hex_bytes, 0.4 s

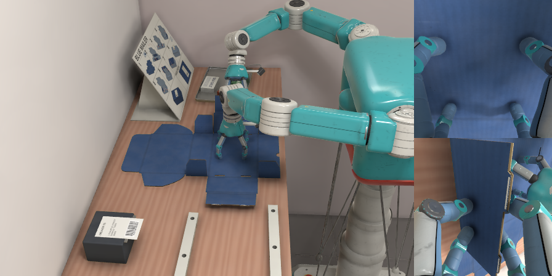R 64 922 1521, -5 81 -58, -75 -42 -51, 34, tips 0 -24 123, 23 0 123, 0 23 123, -25 0 123. L 46 1024 1375, -1 100 0, 65 1 -76, 100, tips 0 57 123, 57 0 123, 0 -57 123, -57 0 123. Base. Camera 1928, -2 58 82, 100 4 0

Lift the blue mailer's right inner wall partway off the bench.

6E46E87B680C7F4802C418008247FA7D28007F38007CF7F282C8007F68008008008008008003628008008007FD80080A800800800800800800800800800
